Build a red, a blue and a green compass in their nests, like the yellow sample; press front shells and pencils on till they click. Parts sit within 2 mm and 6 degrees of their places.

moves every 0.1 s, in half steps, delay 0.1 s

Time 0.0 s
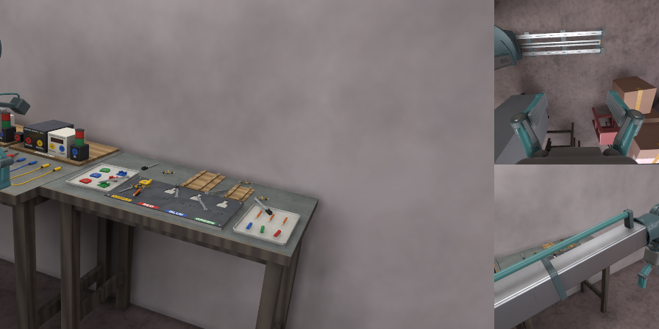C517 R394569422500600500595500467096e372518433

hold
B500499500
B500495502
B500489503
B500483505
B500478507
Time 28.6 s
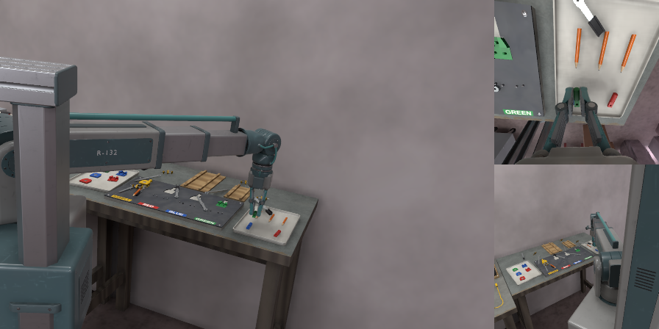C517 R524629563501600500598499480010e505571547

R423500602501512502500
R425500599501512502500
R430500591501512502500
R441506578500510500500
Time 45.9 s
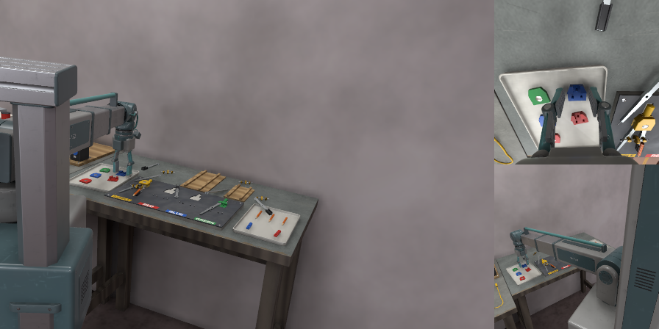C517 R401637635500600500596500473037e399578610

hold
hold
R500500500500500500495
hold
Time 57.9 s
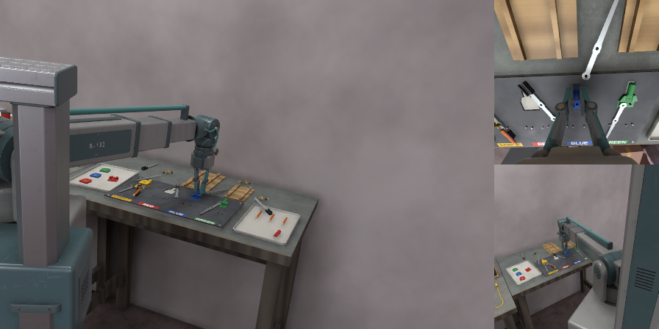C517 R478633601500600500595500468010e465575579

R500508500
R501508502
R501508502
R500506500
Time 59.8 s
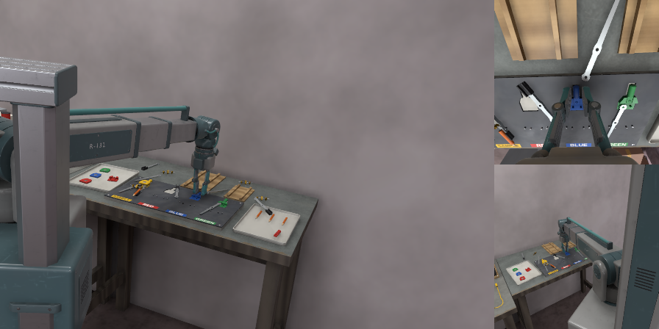C517 R478633601500600501595501470018e466575579

R514486517500424500500
R517490518500414500500
R518494520500410500500
R518496520499410498500
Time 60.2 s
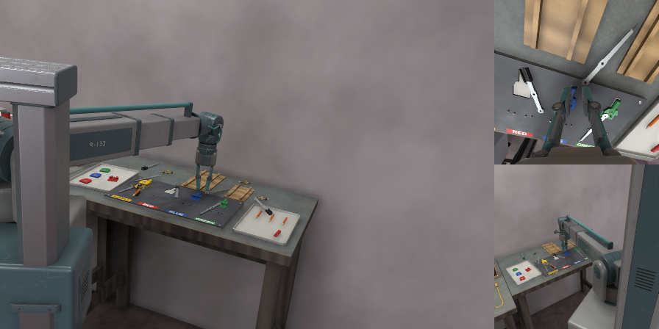C517 R480630603499600501600501510018e468572581

R518498520499410498500
R518500520499410498500
R518500520500408500500
R518500520500408500500
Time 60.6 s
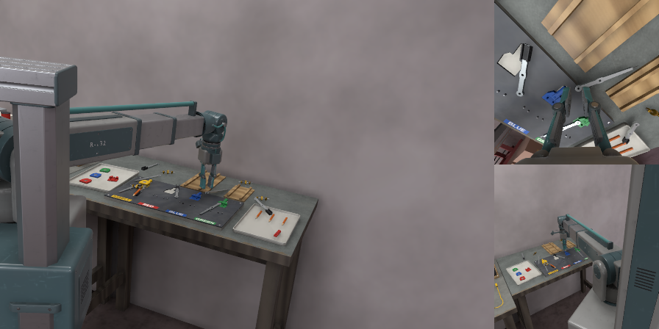C517 R483630607500600500581500559018e471572585

R518500520500408500500
R518500520500410500500
R518500520500410500500
R518502520500410500500
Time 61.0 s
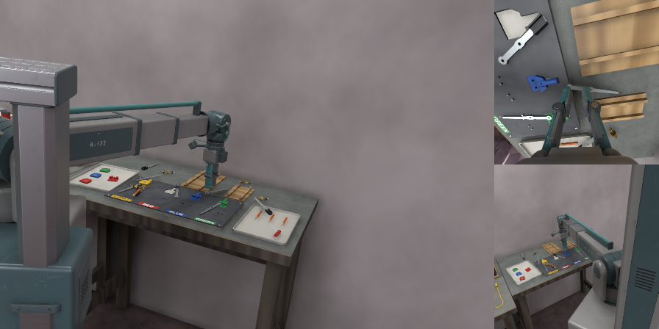C517 R487630610500600500539501592018e474572589

R518502520500410500500
R518504520502410499500
R518504520502410499500
R517508518500412500500
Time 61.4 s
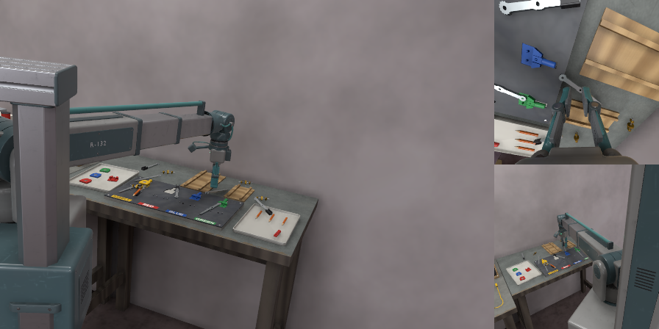C517 R490630613500600499488500599018e477572592

R517510518500416500500
R514514517500426500500
R512516514500440500500
R508518509500458500500
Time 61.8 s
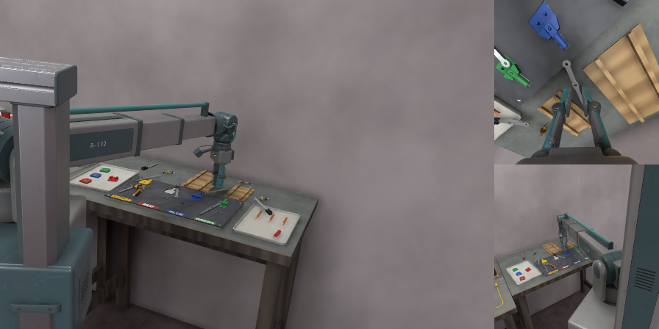C517 R493632616500600500442500581018e479573595

R506520506500474500500
R504516502500486500500
R503510501
R500504500
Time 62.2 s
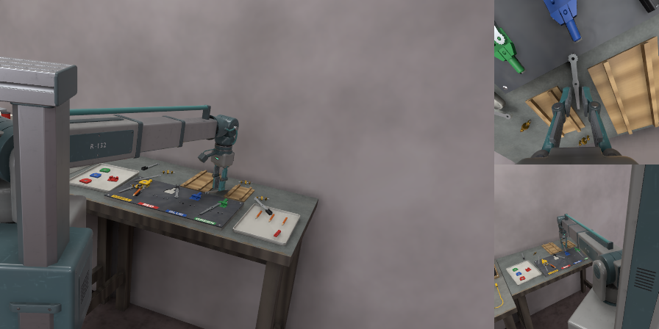C517 R494635618500600500427500568018e481576597

hold
hold
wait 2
R495500496503498498497
R492500491505498497500
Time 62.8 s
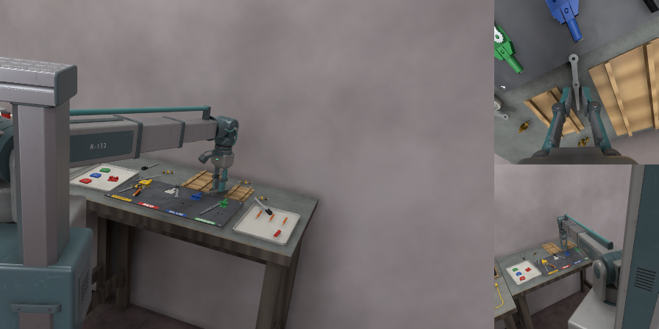C517 R494636618500600500426500567018e481577597

R487504485508498493500
R484506484508500493500
R486514487506500494500
R493518492
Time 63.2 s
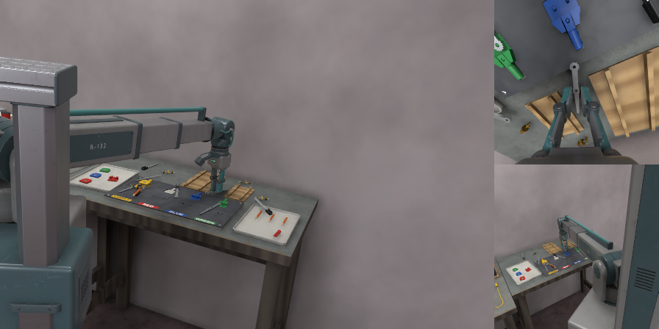C517 R492636615503600504426500567015e477577593

R498520497
R500516500
R500510500
hold
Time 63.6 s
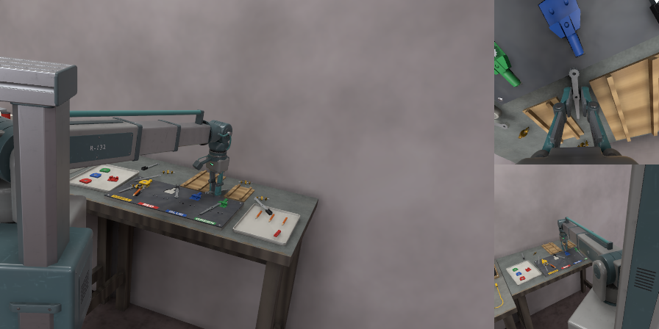C517 R491639615504600505426500567015e476580591

R500506500500500500492
hold
hold
hold
hold
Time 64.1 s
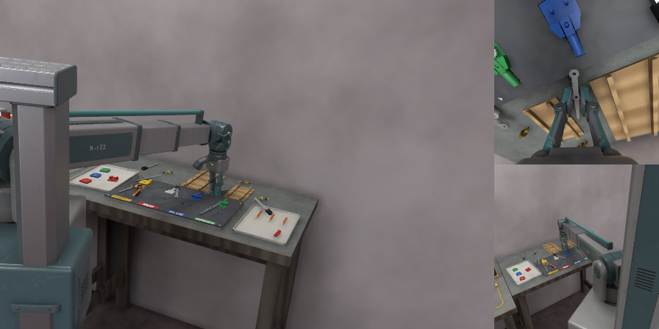C517 R491639615504600505426500567010e476580591

hold
hold
hold
R500504500500500500505
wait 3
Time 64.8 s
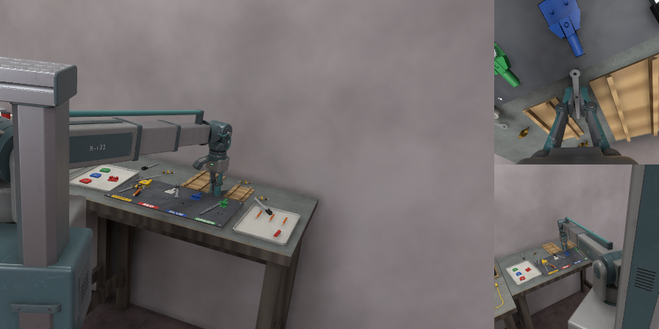C517 R491639615504600505426500567010e476580591

hold
hold
R500496500
R500482500
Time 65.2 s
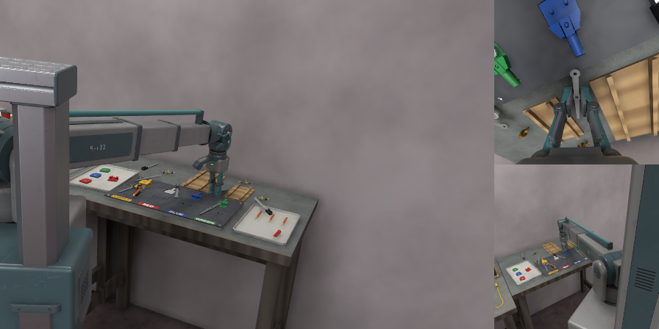C517 R491639615504600505426500567015e476580591

R500470500
R499468498
R499476498
R499486498
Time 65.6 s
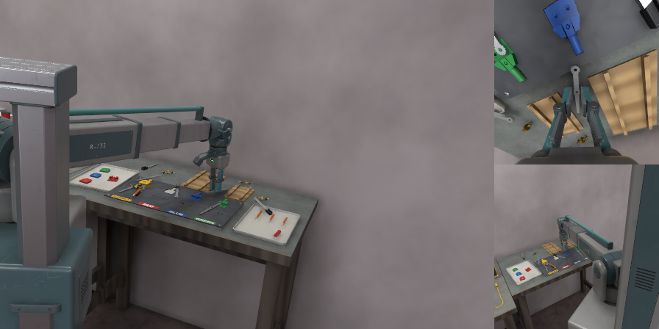C517 R491635615504600505426500567015e476576591

hold
hold
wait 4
R500500500497500502504
R501498502494500506500
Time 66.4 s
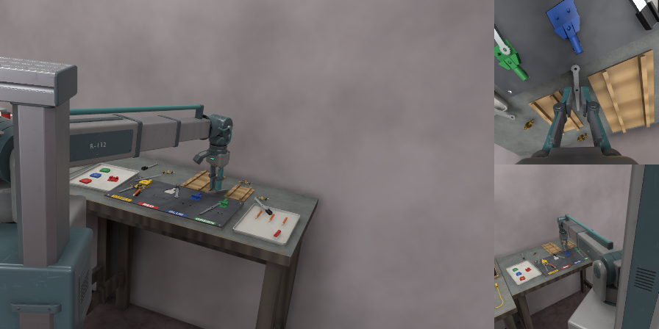C517 R491633614504600505426500567015e475575590

R502500503489500509500
R503500505486500512500
R503502505485500513500
R505502504486500512500
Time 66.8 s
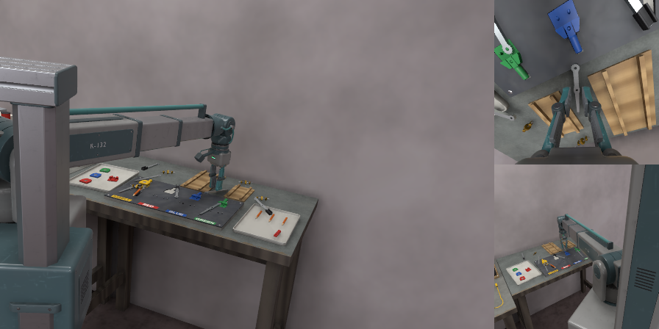C517 R491633615500600500426500567019e478575594

R503508501488500511500
R500514500491500508500
R499518498494500506500
R499518498
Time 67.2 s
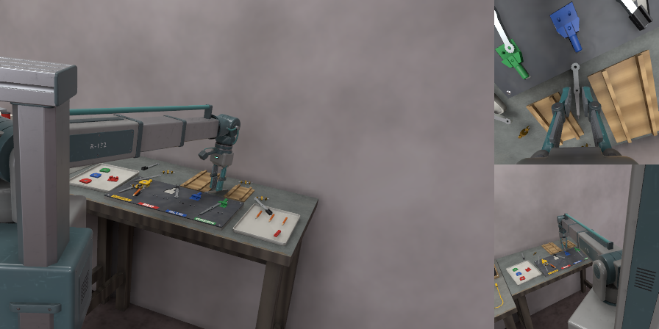C517 R491634615493599492426500567019e482576599

hold
hold
hold
R501500502500500500489
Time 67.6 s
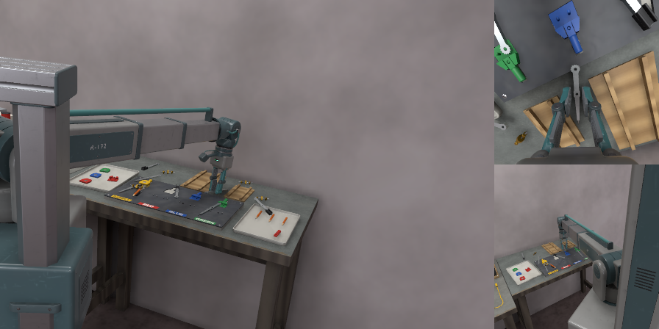C517 R491637615492599491426500567019e483578599

hold
hold
hold
hold
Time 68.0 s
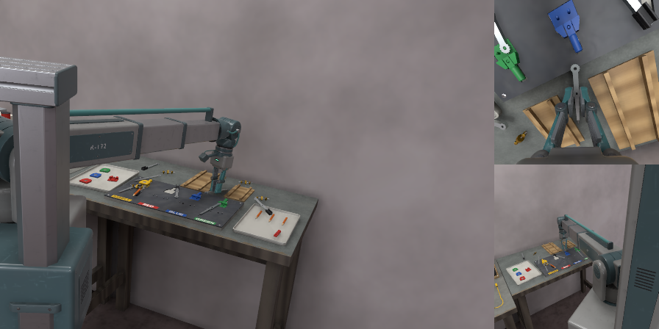C517 R491637615492599491426500567011e483578599

hold
R500500500500500500497
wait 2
R500494500
R499484498500502500500
R494470494502514499500
R491460489502528499500
R485462481502550499500
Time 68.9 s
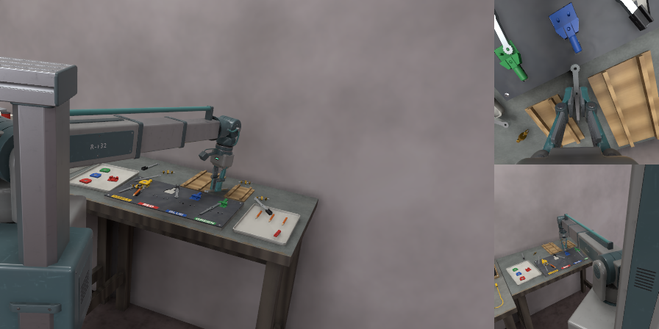C517 R491635615492599491427500568010e483576599

R480474473501570497500
R475486468501584497500
R474492467501588497500
R476496466501590497500
